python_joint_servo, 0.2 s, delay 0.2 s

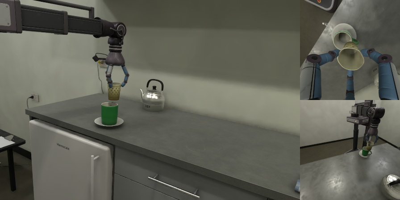R joints -59 135 135 0 -90 -23, 417 608 196, 0 0 -100, 13 99 0, 60, tips 0 -37 146, 33 20 146, -33 20 147. Torso joints 862. Camera 754 -392 387, -15 96 -24, 98 17 7
arm.servo_j([-1.027, 0.135, 0.135, 0.001, -1.568, -0.410])
arm.gripper.move(0.060)
arm.move_thumb(0.000, -0.037, 0.146)
arm.move_index(0.033, 0.020, 0.146)
arm.move_middle(-0.033, 0.020, 0.147)
torso.move(0.862)

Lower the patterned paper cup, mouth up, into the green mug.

arm.servo_j([-1.010, 0.118, 0.118, 0.000, -1.571, -0.427])
arm.gripper.move(0.045)
arm.move_thumb(0.000, -0.034, 0.145)
arm.move_index(0.030, 0.018, 0.146)
arm.move_middle(-0.029, 0.017, 0.146)
